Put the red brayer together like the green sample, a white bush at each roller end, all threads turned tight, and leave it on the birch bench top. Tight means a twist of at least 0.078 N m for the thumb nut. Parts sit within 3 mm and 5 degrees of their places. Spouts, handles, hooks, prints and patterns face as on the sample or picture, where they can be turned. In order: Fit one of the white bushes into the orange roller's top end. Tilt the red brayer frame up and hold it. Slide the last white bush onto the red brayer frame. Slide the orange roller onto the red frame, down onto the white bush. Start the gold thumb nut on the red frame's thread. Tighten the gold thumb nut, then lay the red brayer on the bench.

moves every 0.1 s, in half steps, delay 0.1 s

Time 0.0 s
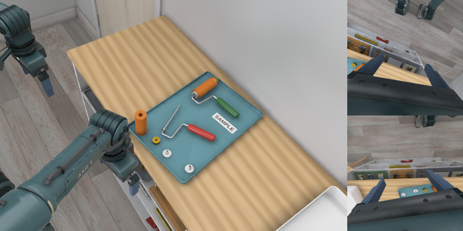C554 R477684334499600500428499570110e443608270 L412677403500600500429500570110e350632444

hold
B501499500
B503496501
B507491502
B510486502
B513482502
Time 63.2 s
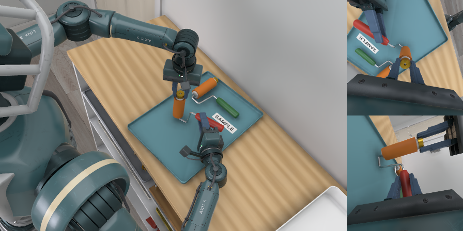C554 R536709402486505599505400506024e512705279 L518694411501600501404501529026e443635423

L500500500500612503500
L500500500500614503500
L500500500501614501500
L500500500501608501500
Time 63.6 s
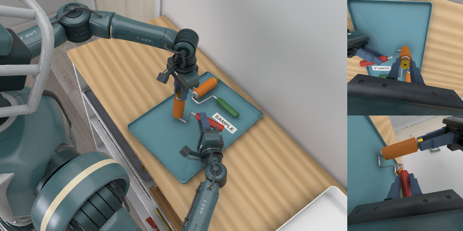C554 R536709402486505599505400506024e513705279 L518694411501600500457500590026e443636423

L500500500501578501500
L500500500501544501500
L500500500501520501500
hold
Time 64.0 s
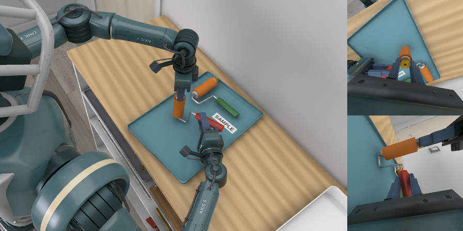C554 R536709402486505599505400506024e513705279 L518694411501600500505500600026e443637423

hold
L500500500501454499510
L500500500500406497509e499490501
L500500500500386497500
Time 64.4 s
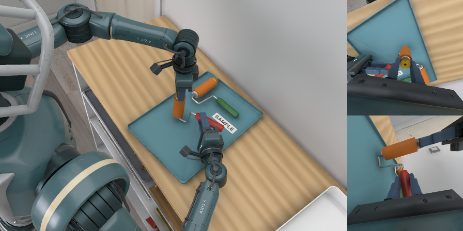C554 R536709402486505599504400506024e513705279 L518694411501600500484500599032e443637423

L500498500499386499500
L499500499499386499500
L500500500500386500500
L500500500499386499500
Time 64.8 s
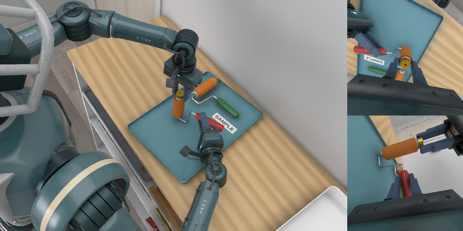C554 R536709402486505599504400506024e513705279 L518694411502600501416501554035e443635423

L500498500499386499500
L499500501499388499500
L500500500500388497500
L500500500500386497500e499484499
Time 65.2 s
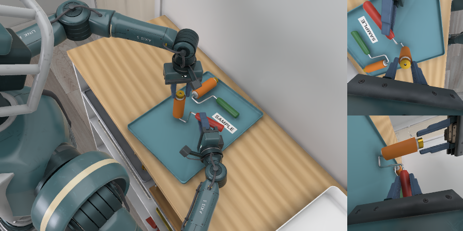C554 R536709402486505599504400506024e513705279 L518694411501600500403501475035e443635423

L500500500499386499500
L500500500499386499500
L500500500499386499500
L500498500500386500500
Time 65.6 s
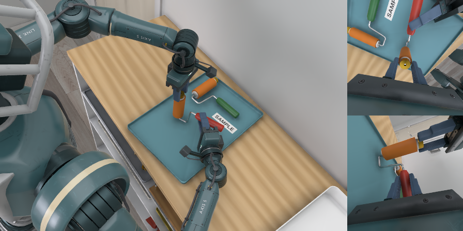C554 R536709402486505599504400506024e513705279 L518694411502600500454501411035e443632423

L500498500500386500500
L500500500499386499500
L500502500500386497500
L500500500500386497500
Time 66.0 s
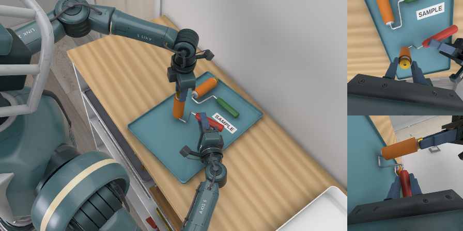C554 R536709402486505599504400506024e512705279 L518694411501600500535500406035e444631422

L500498500499386499500
L499500501499386499500
L500500500499386499500
L501500499500388500500
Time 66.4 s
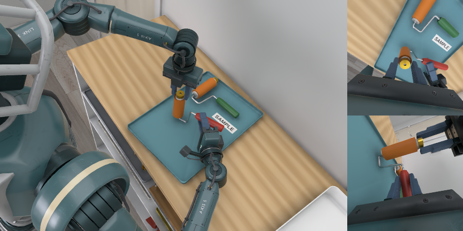C554 R536709402486505599504400506024e513705279 L518694411502600500593499464035e443629422

L500500500500386500500e501482490
L500500500500386497500
L499500499500386497500
L499500499499386499500
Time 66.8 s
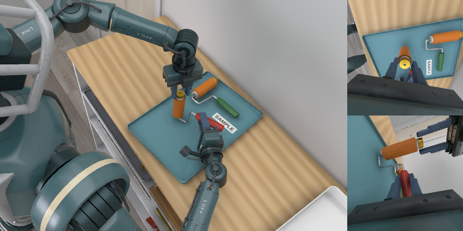C554 R536709402486505599504400506024e512705279 L518694411502600501589498545035e444626420

L500500500499392499495
L500500500499422499500
L500500500500456500500
L500498500500482500495
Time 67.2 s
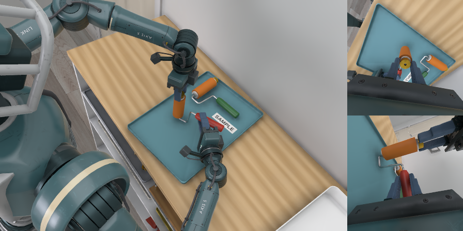C554 R536709402486505599504400506024e512705279 L518694411502600501543499590030e444624419

hold
L500498500500500500495
hold
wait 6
L499498501500546500500
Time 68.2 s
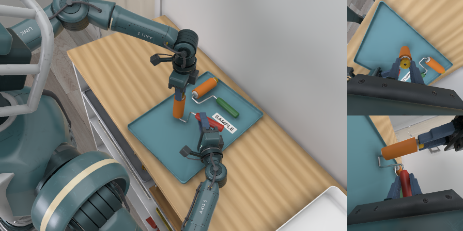C554 R536709402486505599505400506024e512705279 L518694411501600501539499592025e444624419

L499498501499592501500
L499498501500612503500
L500498500501612501500
L500498500501612501500
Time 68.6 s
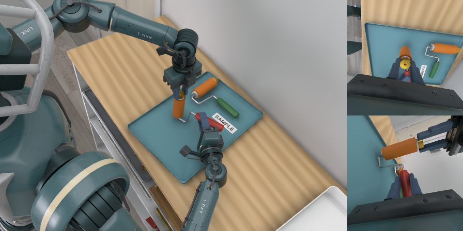C554 R536709402486505599505400506024e513705279 L518694411501600500586499551025e444626420

L500498500501614501500
L500498500501614501500
L500498500501614501500
L500498500501612501500
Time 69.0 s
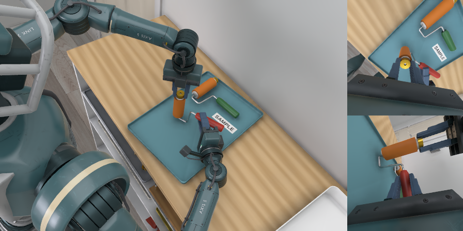C554 R536709402486505599505400506024e512705279 L518694411501600501596499471025e444628421

L500500500501612501500
L500500500501614501500
L500498500501614501500
L500498500501614501500
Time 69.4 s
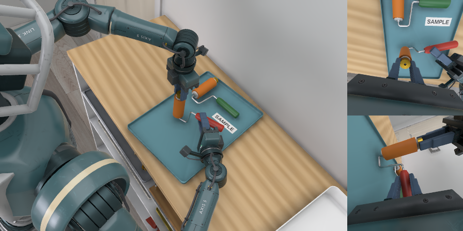C554 R536709402486505599505400506024e512705279 L518694411502600501543500410025e443630422

L500498500501612501500
L500500500501612501500
L500498500501614501500
L500498500501614501500
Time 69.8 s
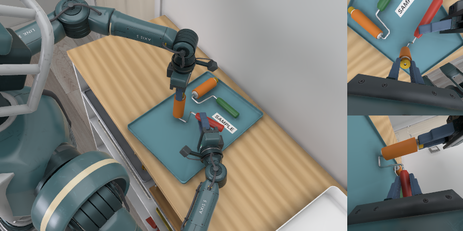C554 R536709402486505599505400506024e512705279 L518694411502600500462501407025e443632423

L500498500501614501500
L500500500501614501500
L500500500501612501500
L500498500501612501500
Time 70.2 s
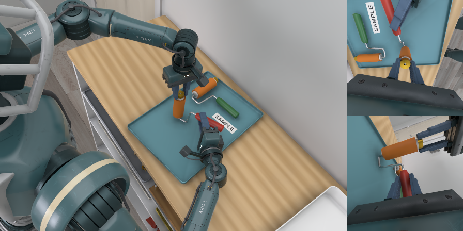C554 R536709402486505599505400506024e512705279 L518694411501600500406501466025e443634423

L500498500501614501500
L500498500501614501500
L501498499501612501500
L500498500501612501500
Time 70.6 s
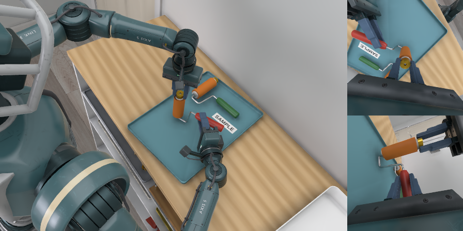C554 R536709402486505599505400506024e512705279 L518694411501600500411501546025e443636423

L500498500501614501500
L499498499501614501500
L499498499501608501500
L500500500500458500500
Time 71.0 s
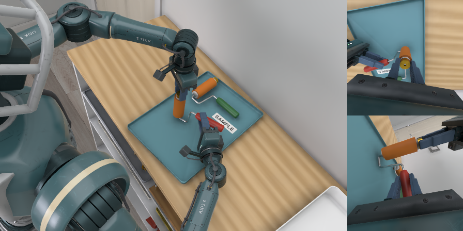C554 R536709402487505599505400506024e512705279 L518694411502600501473500596027e443637424

hold
hold
hold
hold
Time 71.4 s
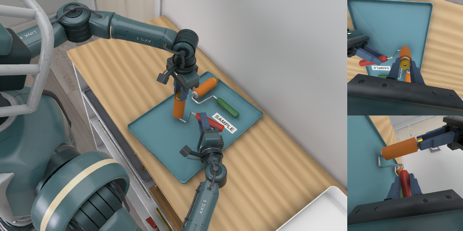C554 R536709402486505599505400506024e512705279 L518694411501600501447500585026e443637424

L501500501500532500490
L501498501500556500500
L501498501501542501500
hold
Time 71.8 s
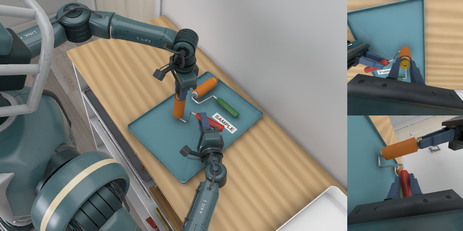C554 R536709402487505599505400506024e513705279 L518694411502600500468500595026e443637424

L500500500500504500500
hold
hold
hold
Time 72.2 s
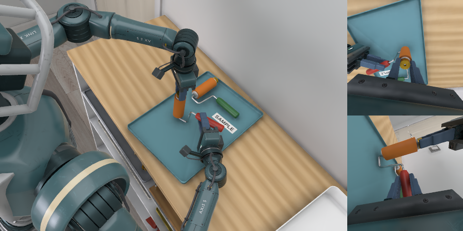C554 R536709402487506599505400506024e512705279 L518694411502600500471500596026e443637424

L503498500500522500500
L501498501501540501500
L500500500503532500500
L500500500
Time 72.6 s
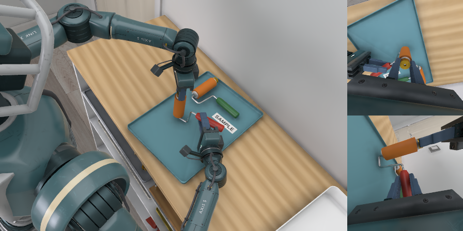C554 R536709402487505599505400506024e512705279 L518694412501600500488500599026e443637423

L501500499500504500500
hold
hold
L500498500500502500514
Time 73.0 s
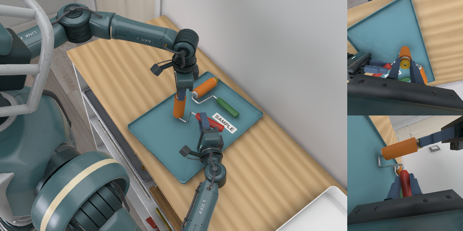C554 R536709402487505599505400506024e512705279 L518694411502600501490499599026e443637423

hold
hold
hold
hold
L499492499
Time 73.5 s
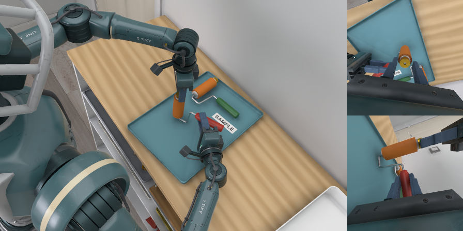C554 R535709402486505599504400506024e512705279 L518694412502600501490499600040e443637423

R501498501 L497482500
R499492504499500501500 L486468506
R497486513495500506500 L470460513
R488476535488496516500 L445460523
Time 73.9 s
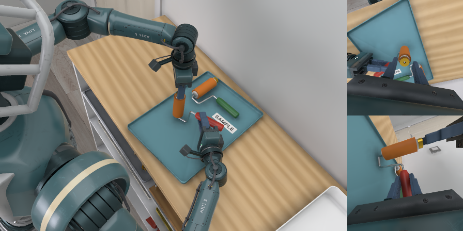C554 R535708402486507599505400507024e513704279 L516689412502600501490499600040e442635424

R478472558479494527500 L421466532
R472472580468492536500 L407474538
R468476590461490541500 L402478541
R467480594457494542500 L400478543
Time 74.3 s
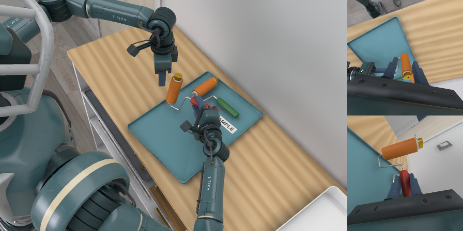C554 R530703416478521595524407527024e528694287 L499682419502600501490499600040e428630436

R463482596454496545500 L399478541
R453492589453498544500 L396478542e397484537
R439506577451502540500 L396478542
R427528561450504538500 L398478543
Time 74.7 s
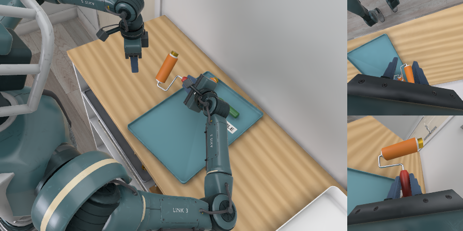C554 R522702435465544583548433556024e536684312 L478678428502600501490499600040e407628446

R416544549448506537500 L398478543
R409554542448510534500 L403480540
R409554539448512531500 L411480536
R413550535451512528500 L435484528
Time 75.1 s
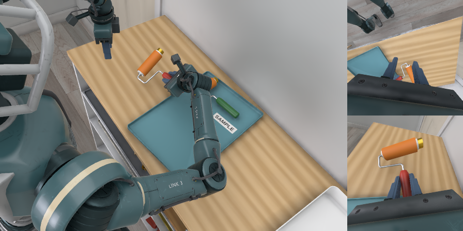C554 R504711446456563564564473572024e532680333 L457673437502600501490499600040e385628450

R421546532455512524500 L458490517
R442534523467510516500 L481496507
R465520515478506510500
R483508507
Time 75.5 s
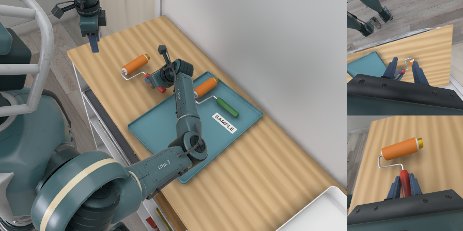C554 R489720452450573546572505570024e520677350 L449671440502600501491499600040e375628450

hold
R500498500501500501500
hold
hold
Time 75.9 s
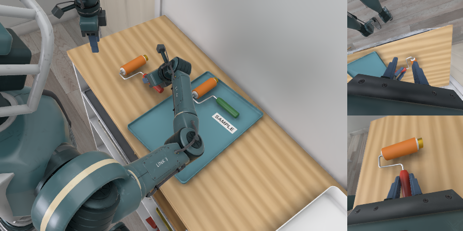C554 R487721452449574544572508569024e518676353 L449671440502600501491499600040e375628450

hold
L500500500
R500500500
R500502500
R500506500501500501500
R500510500
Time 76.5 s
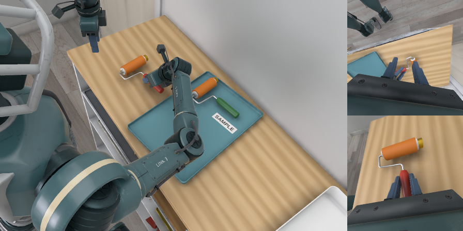C554 R487721452449574544572508569024e518676353 L449671440502600501491499600040e375628450

R500514500
R500514500
R501512499501502501500
R501508499
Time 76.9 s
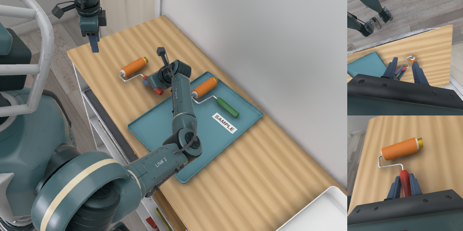C554 R487724452449573545572508569024e517678353 L449671440502600501491499600040e375628450

R501504499501500501500
hold
R500500500
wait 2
R499500501500500500520
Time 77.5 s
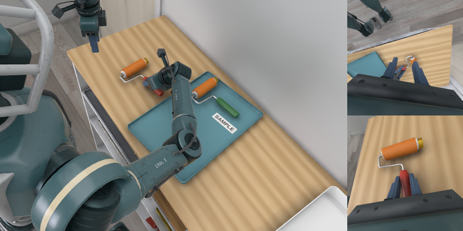C554 R488725452449573545572508569024e517678352 L449671440502600501491499600040e375628450

hold
R500500500
hold
hold
